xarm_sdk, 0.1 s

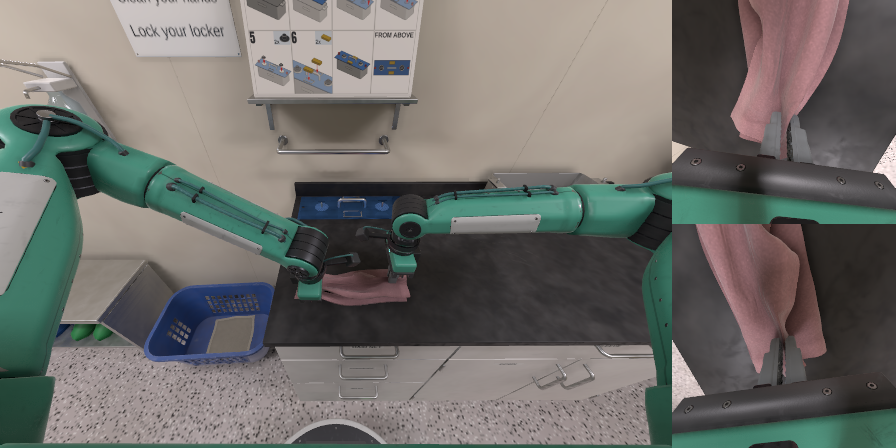R 492 -148 39, 1 1 -100, 100 0 1, 5. L 462 54 29, 25 0 -97, -97 1 -25, 8. Base. Head 0 41. Camera 139 -1 537, 75 0 -66, 0 -100 0
right.set_servo_cartesian([491.5, -148.3, 38.6, 179.5, -0.4, 90.0])
right.set_gripper_position(38)
left.set_servo_cartesian([461.6, 54.1, 28.6, -165.8, 0.1, -90.6])
left.set_gripper_position(63)
base.move(0.0, 0.0, 0.0)
head.move(0.1, 41.3)

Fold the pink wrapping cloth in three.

right.set_servo_cartesian([495.5, -147.8, 36.7, 179.5, -0.3, 90.0])
right.set_gripper_position(48)
left.set_servo_cartesian([461.8, 54.2, 28.5, -165.8, 0.1, -90.6])
left.set_gripper_position(47)
base.move(0.0, 0.2, 0.0)
